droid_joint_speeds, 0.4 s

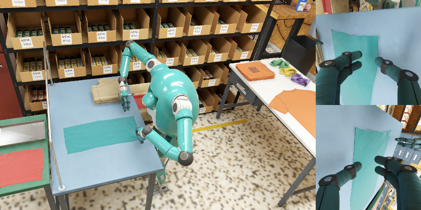R joints 55 93 -87 134 -32 15 66, 270 -165 866, 10 81 -58, -18 59 79, 24, tips 0 -21 146, 12 20 147, -12 20 146. L joints 26 70 -39 141 77 -56 -28, 254 122 857, 0 -61 -79, 0 79 -61, 24, tips 0 21 145, 12 -20 146, -12 -20 146. Torso joints 473. Base. Camera 727 1341 2279, -33 -68 -65, -93 36 10

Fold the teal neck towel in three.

[-0.12, 0.08, 0.20, 0.01, 0.47, -0.06, -0.47, 0.81, 0.000, 0.000, 0.000, 0.000, 0.000, 0.000, 0.000, 0.000, 0.000, 0.27, -0.04, 0.00, 0.07, -0.09, -0.34, 0.46, 0.81, 0.000, 0.000, 0.000, 0.000, 0.000, 0.000, 0.000, 0.000, 0.000, -0.003, 0.000, 0.000, 0.000]
